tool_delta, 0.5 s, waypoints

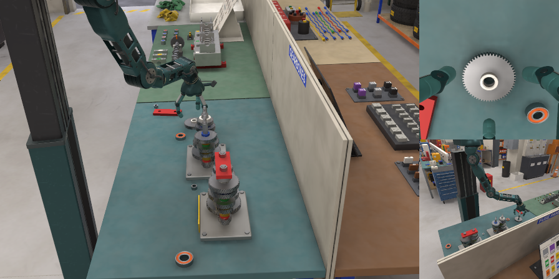R -97 855 1711, 0 100 0, -27 0 -96, 94, tips 0 -56 153, 48 28 152, -48 28 152. Base. Camera 914, -2 50 87, 100 4 0

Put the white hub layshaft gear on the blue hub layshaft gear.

R500500546500500500501t500500500i500500500m500500500 B500500500
